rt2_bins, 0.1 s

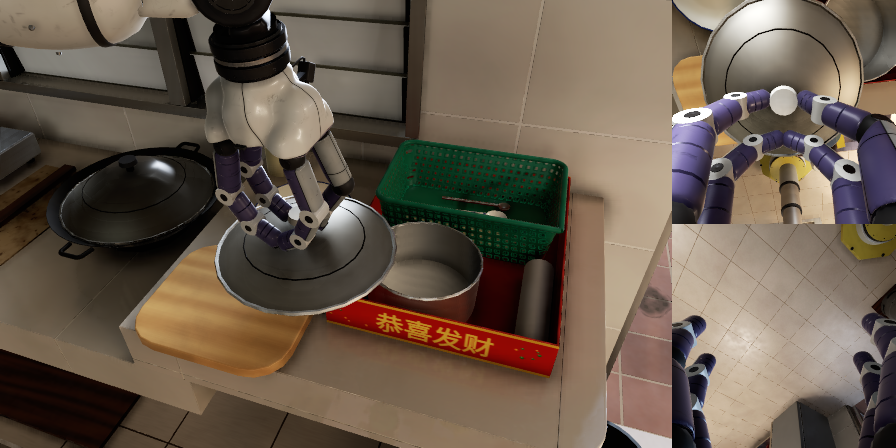R 448 -753 1239, 1 1 -100, 0 100 1, 202, tips 29 -117 235, 29 116 235, -29 116 235, -29 -116 235. L 615 712 1080, 9 3 -100, 69 -72 4, 32, tips 29 28 234, 29 -29 235, -29 -10 228, -29 9 228. Camera 502 117 1553, 23 75 -62, 95 -32 -4

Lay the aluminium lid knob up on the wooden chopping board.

0 128 128 128 128 128 128 0 128 128 128 128 128 128 128 128 128 128 128 128 115 134 126 128 128 128 234 128 128 128 128 128 128 128 128 128 128 128 128
